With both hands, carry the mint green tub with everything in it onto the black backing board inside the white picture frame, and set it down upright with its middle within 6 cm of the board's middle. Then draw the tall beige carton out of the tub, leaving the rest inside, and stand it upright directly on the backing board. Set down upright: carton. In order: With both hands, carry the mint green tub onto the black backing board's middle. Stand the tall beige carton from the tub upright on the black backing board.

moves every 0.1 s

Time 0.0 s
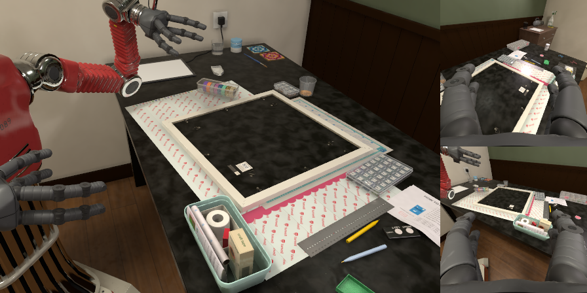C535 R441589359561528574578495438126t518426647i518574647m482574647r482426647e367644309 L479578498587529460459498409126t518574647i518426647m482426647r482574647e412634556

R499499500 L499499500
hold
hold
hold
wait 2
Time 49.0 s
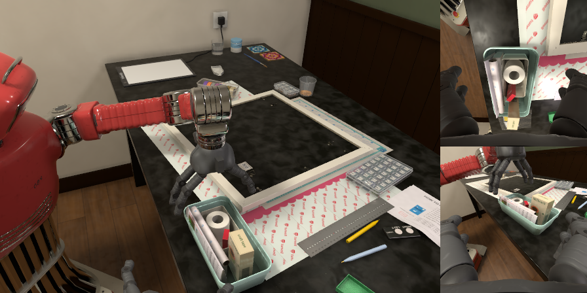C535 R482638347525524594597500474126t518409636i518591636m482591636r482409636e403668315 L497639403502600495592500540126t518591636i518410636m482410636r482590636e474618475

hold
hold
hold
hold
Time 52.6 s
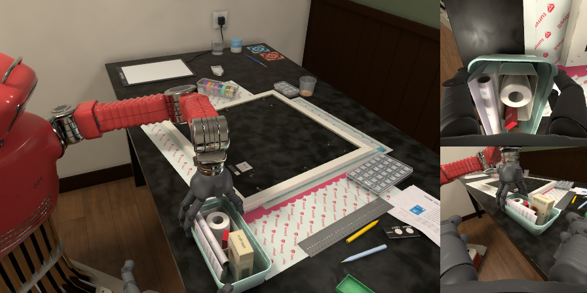C535 R482638347525524594597500474126t518409636i518591636m482591636r482409636e403668315 L496656402502600495592501540112t518561647i518434647m482436647r482559647e474619481

Lm500549499r500451495
Lt500468500i500549501m500549498r500450494
hold
hold
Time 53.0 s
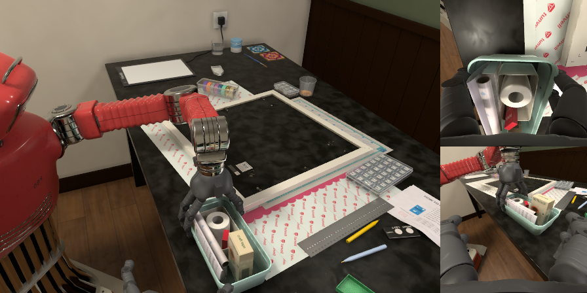C535 R482638347525524594597500474126t518409636i518591636m482591636r482409636e403668315 L496656402502600495592501540109t518561646i518436646m482437646r482559646e474619481

L500499500t500467500i500548500m500549498r500449494
hold
hold
hold
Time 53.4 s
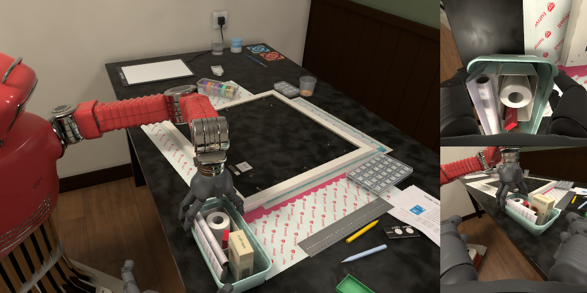C535 R482638347525524594597500474126t518409636i518591636m482591636r482409636e403668315 L496656402502600495592500540108t519560646i518436646m482437646r482559646e474619481

hold
L499499500500502500500
L499499500500505500500
L499498500501509499500
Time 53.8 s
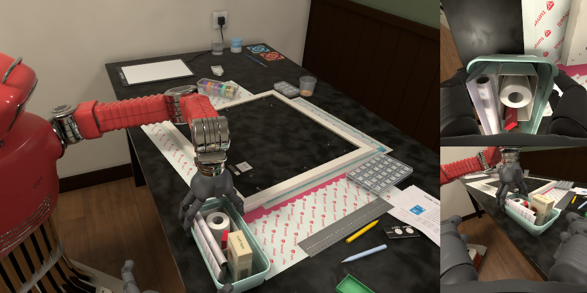C535 R482638347525524594597500474126t518409636i518591636m482591636r482409636e403668315 L496656402501600494593501537108t519560646i518436645m482437646r482559646e474620482

L499498500501511499500
L499499501501512500500
L499499501500513500500
L499499500500514499500
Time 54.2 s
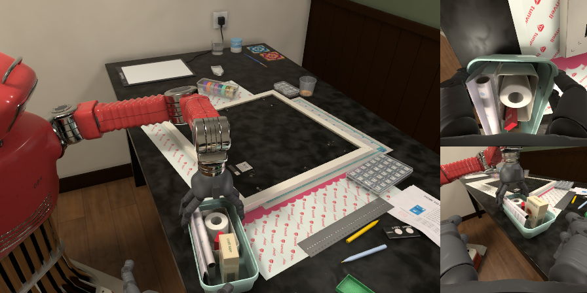C535 R482638347525524594597500474126t518409636i518591636m482591636r482409636e403668315 L496656402501600494598501520108t519560646i518436645m482437646r482559646e474620481

L499498500501514499500
L499499500501513500500
L499499501500513500500
L499498501500513499500
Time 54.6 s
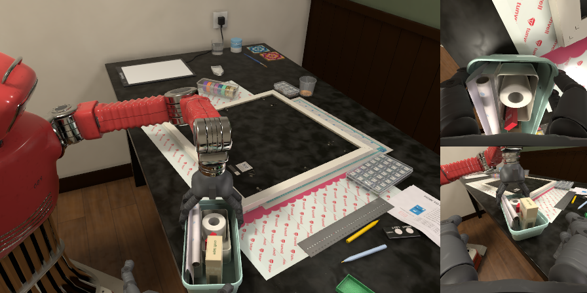C535 R482638347525524594597500474126t518409636i518591636m482591636r482409636e403668315 L496656402499600494600501500108t519560646i518436645m482437646r482559646e474621481

R500500501t500502501 L499498500500513499500
R500505505t500501501i500499501m500499501r500501501 L499499500501513499500e499494499
R501512510t500503502i500498501m500498501r500502501 L499499500501512499500e498489500
R502518514501499500500t500502501 L499498501500509499500
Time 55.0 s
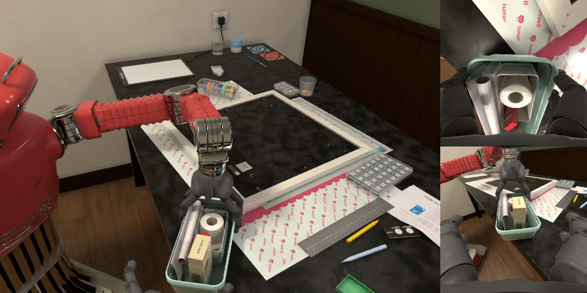C535 R482641349525524594597500474126t518411637i518590636m482590636r482410636e402670316 L496656402499600495598500481108t519560646i518436645m482437645r482559646e474618481

R503522517t500507503i500490505m500490505r500510505 L499499501500506500500
R504522519t500503502i500498502m500498502r500502502
R503520519t500502502i500497503m500497503r500503503
R503517518t500501502 L500498500500501499500
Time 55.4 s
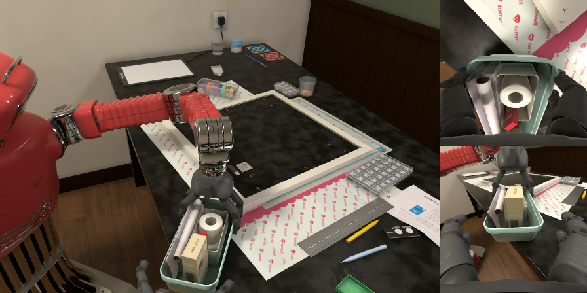C535 R484650357524523594597500475126t518415640i518586639m482586639r482414639e402677320 L496656402498600495597501476108t519560646i518436645m482437645r482559646e474618481

R503515517t500503502i500496503m500496503r500504503
R503512514t500504503i500495503m500495503r500505503
R502510512t500504503i500495503m500495503r500505503
R501505507t500504502i500495503m500495503r500505503
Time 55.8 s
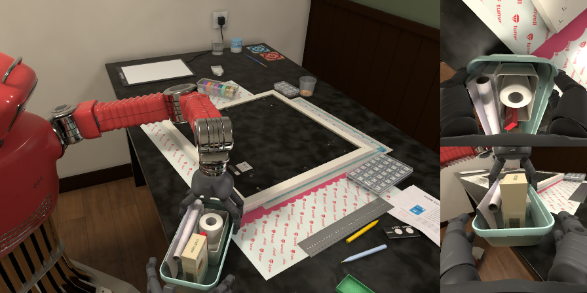C535 R486656363524523594597500475126t518419643i518581643m482581643r482419643e401681323 L496656402498600495597500475108t519560646i518436645m482437645r482559646e474618481

Rt500502501i500498501m500498501r500502501
Rt500507502i500489504m500489504r500511504
Rt500499499i500499500m500499500r500501500
Rt500501501i500498502m500498502r500502502
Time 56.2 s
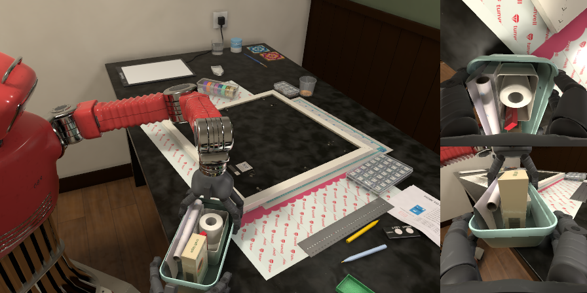C535 R486657364524523594597500475126t518424645i518573646m482573646r482427646e401682324 L496656402498600495597500475108t519560646i518436645m482437645r482559646e474618481

Rt500501502i500498501m500498501r500502501
Rt500504502i500492501m500492501r500508501
Rt500506502i500496501m500496501r500504501
Rt500506500i500496500m500496500r500504500
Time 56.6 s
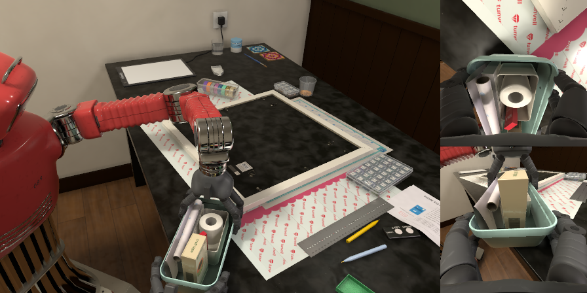C535 R486657364524523594597500475126t518427647i518569647m482569647r482431647e401682324 L496656402498600495597500475108t519560646i518436645m482437645r482559646e474618481

Ri500495500m500495500r500505500
Rt500503500i500495500m500495500r500505500
Rt500504500i500496500m500496500r500504500
Rt500504500i500496500m500496500r500504500
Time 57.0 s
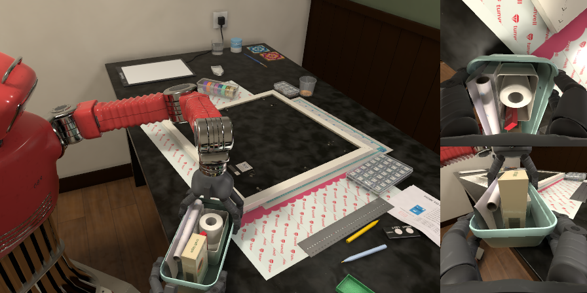C535 R486657364524523594597500475116t518432647i518565647m482564647r482436647e401682324 L496656402498600495597500475108t519560646i518436645m482437645r482559646e474618481

Rt500499500i500501500m500496500r500504500
Ri500501500m500496500r500504500
Rm500496500r500504500
Rm500496500r500504500
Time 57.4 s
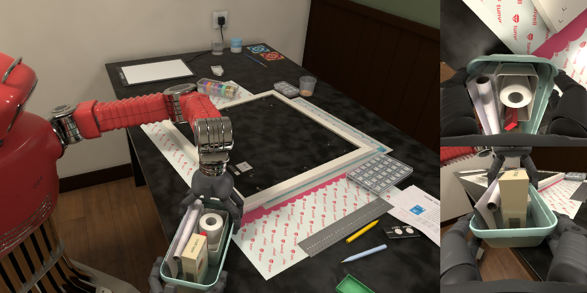C535 R486657364524523594597500475119t518431646i518565646m482560647r482440647e401682324 L496656402498600495597500475108t519560646i518436645m482437645r482559646e474618481

Rt500509502i500491502m500492501r500507501
Rt500522503i500472503m500474501r500525501
Rt500533502i500455500m500457497r500543497
Rt500534501i500449497m500451494r500548494
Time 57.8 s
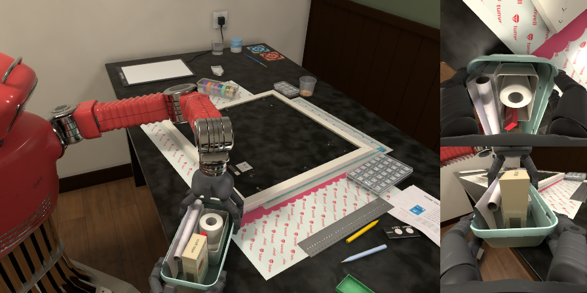C535 R486657364524523594597500475112t518436647i518564647m482559647r482443647e401682324 L496656402498600495597500476108t519560646i518436645m482437646r482559646e474618481

Rt500535500i500449496
Rm500450494r500547493
Ri500448496r500547493
R499498500501499500500
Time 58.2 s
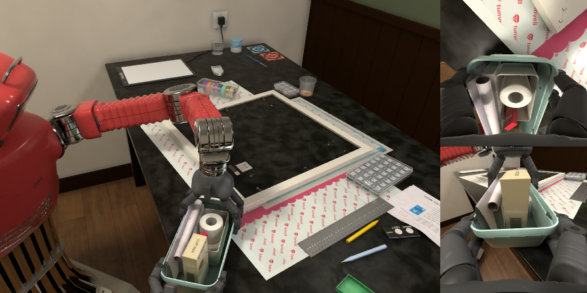C535 R486657364524523594597500475110t518437647i518564647m482559647r482445647e401682324 L496656402498600495597500476108t519560646i518436645m482437646r482559646e474618481

hold
Rt500535500m500449493r500547493
hold
R499494500 L499495501
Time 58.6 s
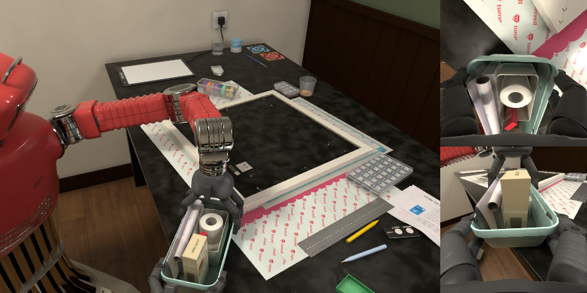C535 R486657364524523594597500475110t518438647i518564647m482559647r482445647e401682324 L496656402498600495597500476108t519560646i518436645m482437646r482559646e474618481

R499489500 L499490501
R499483500 L498484501
R499480500 L498480501e497485497
R499482500 L499482500e496484498
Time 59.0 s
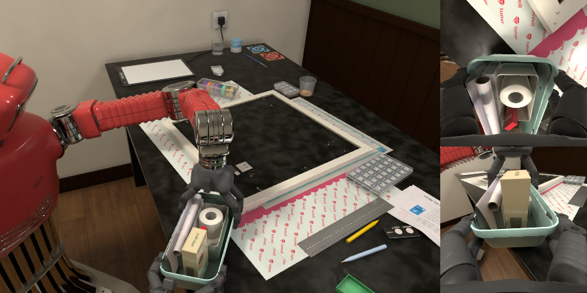C535 R486652364524523594597500475110t518438647i518564647m482559647r482445647e403679323 L496651402498600495597500476108t519560646i518436645m482437646r482559646e473614480

R499485500 L499486500e496485499
R499491500 L499492501
R499495500 L499496501
hold
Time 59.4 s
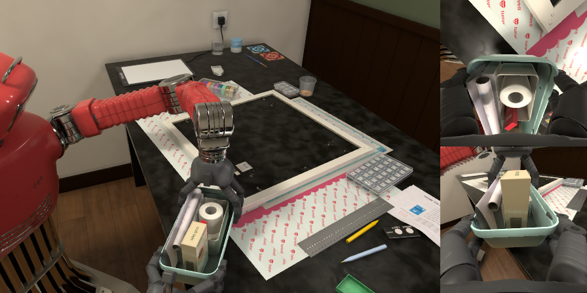C535 R486648364524523594597500475110t518438647i518564647m482559647r482445647e404678323 L496647402498600495597500476108t519560646i518436645m482437646r482559646e472611480

hold
hold
hold
hold
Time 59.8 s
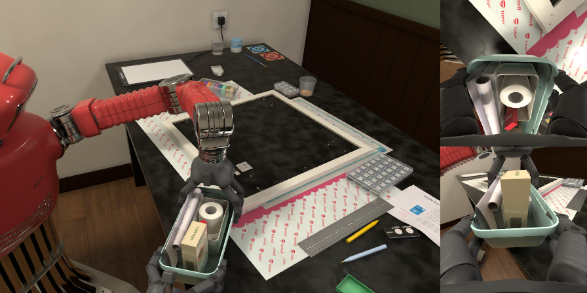C535 R486648364524523594597500475110t518438647i518564647m482559647r482445647e404677323 L496647402498600495597500476108t519560646i518436645m482437646r482559646e472610480

hold
hold
hold
hold
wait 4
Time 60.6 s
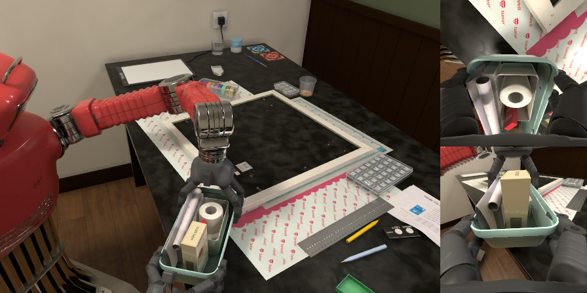C535 R486648364524523594597500475110t518438647i518564647m482559647r482445647e404677323 L496647402498600495597500476108t519560646i518436645m482437646r482559646e472611480

hold
hold
hold
hold
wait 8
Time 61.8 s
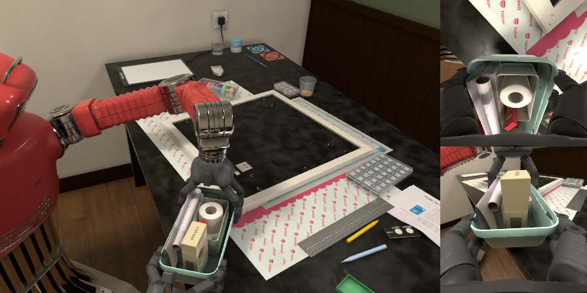C535 R486648364524523594597500475110t518438647i518564647m482559647r482445647e404677323 L496647402498600495597500476108t519560646i518436645m482437646r482559646e472611480

hold
hold
hold
hold
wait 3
